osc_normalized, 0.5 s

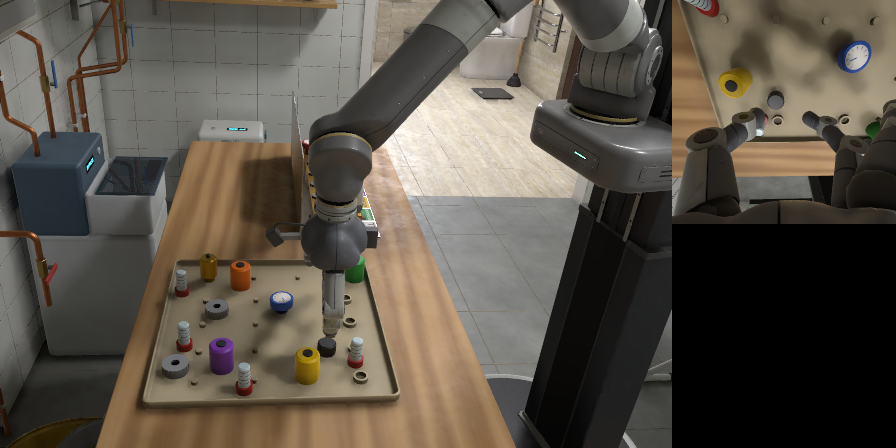R 634 163 81, -1 -2 -100, -23 -97 3, 51, tips 0 -38 176, 30 125 157, 0 36 178, -30 122 159. Base. Camera 891 944 677, -28 -84 -47, -96 28 6

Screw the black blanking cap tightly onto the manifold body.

[0.026, 0.060, -0.152, 0.003, 0.005, 0.119, 0.32, 0.000, 0.000, 0.000, 0.000, 0.000, 0.000, 0.000, 0.000, 0.000, 0.000, 0.000, 0.000, 0.000, 0.000, 0.000]
